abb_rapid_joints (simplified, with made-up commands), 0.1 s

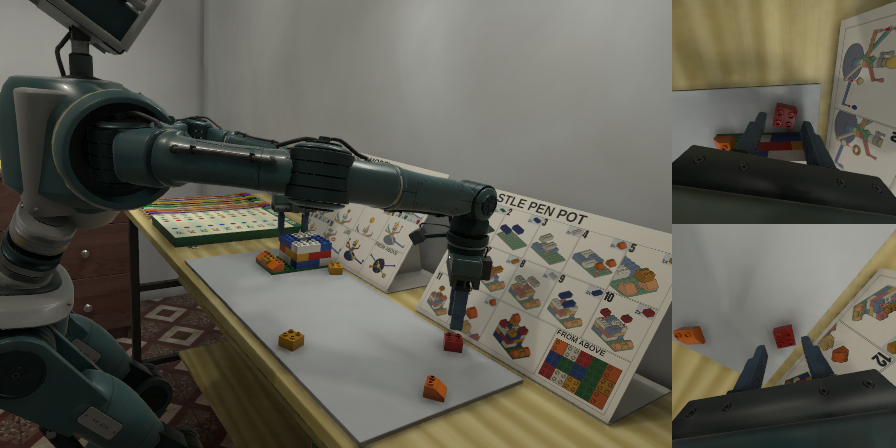R joints 92 54 -104 57 -82 81 -136, 543 -481 71, -1 0 -100, 68 74 -1, 48. L joints 83 22 -91 78 84 -85 130, 525 86 53, 0 0 -100, 96 -28 0, 48. Torso joints 309. Base. Camera -106 -1029 441, 55 80 -26, 83 -55 8
T_ROB_R: MoveAbsJ [92.2,54.1,-104.1,56.7,-82.3,80.7,-135.6], v10, fine, tool0;
T_ROB_R: g_MoveTo 48.2;
T_ROB_L: MoveAbsJ [83.2,21.6,-91.2,77.9,84.5,-84.9,130.2], v10, fine, tool0;
T_ROB_L: g_MoveTo 48.2;
Set_torso [308.9];
Set_base [0.0,0.0,0.0];

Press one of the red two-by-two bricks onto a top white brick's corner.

T_ROB_R: MoveAbsJ [90.4,53.7,-104.1,55.6,-82.4,79.0,-136.0], v150, fine, tool0;
Set_base [-0.1,-0.1,0.0];
